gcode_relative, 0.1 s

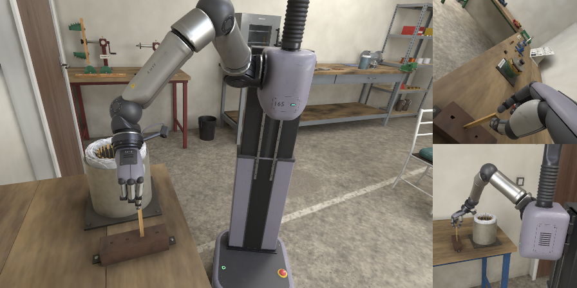R 507 -367 145, 6 2 -100, 94 34 7, 5, tips 12 26 104, 13 51 106, 6 37 62, -8 34 55. Base. Camera 925 -188 498, -90 -4 -43, -7 100 6

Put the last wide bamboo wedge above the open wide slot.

G91 G1 X0.4 Y0.6 Z-0.4 A0.0 B0.0 C0.0 S0.0
M100 (thumb) 0.0 1.3 0.0
M100 (index) 0.2 -1.7 0.0
